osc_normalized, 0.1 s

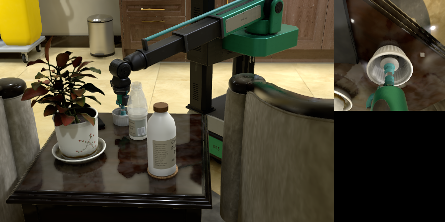R 22 -832 499, 0 0 -100, 0 100 0, 40. Camera 1272 -1681 1202, -69 59 -42, 66 75 -2

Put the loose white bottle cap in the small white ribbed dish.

[0.000, 0.000, 0.122, 0.000, 0.000, 0.000, -1.00]
